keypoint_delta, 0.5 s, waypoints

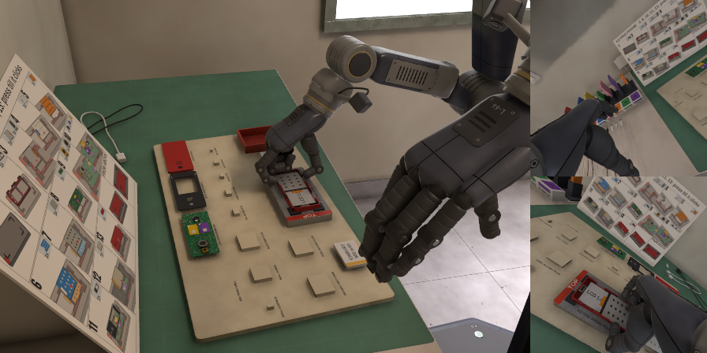R 47 522 788, 4 100 -7, -96 1 -29, 29, tips 16 17 107, 16 79 108, 6 43 74, -10 40 66, -21 39 59. L 149 300 365, 0 100 0, 96 0 27, 96, tips 15 12 123, 21 -106 124, 4 -106 125, -13 -107 122, -28 -104 102. Base. Camera 1350, 0 54 84, 100 0 0

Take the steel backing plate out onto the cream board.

R500502501496501498505501500t500503500i500494499m500500499r500500498l500500500 L500500501500500499500499499 B500500500
